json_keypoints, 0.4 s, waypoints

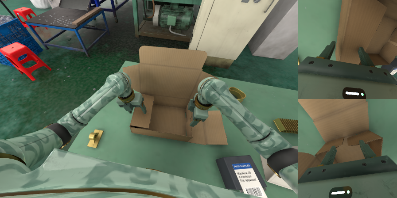R 412 -147 101, 0 1 -100, -100 3 0, 72. L 393 130 96, 2 -25 -97, 3 -97 25, 71. Base. Head 11 54. Camera 121 15 609, 57 11 -81, 20 -98 0
{"right": {"points": [412.2, -147.9, 220.8, 458.2, -147.9, 100.8, 366.5, -145.5, 100.7]}, "left": {"points": [390.0, 160.7, 211.7, 394.1, 86.1, 107.3, 391.2, 174.2, 84.1]}, "base": [0.0, 0.0, 0.000], "head": [0.199, 0.951]}

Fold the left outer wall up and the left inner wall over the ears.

{"right": {"points": [412.8, -148.6, 213.4, 458.6, -149.0, 93.1, 365.7, -146.6, 93.6]}, "left": {"points": [393.0, 128.1, 178.0, 395.4, 89.6, 59.1, 393.0, 159.6, 57.0]}}
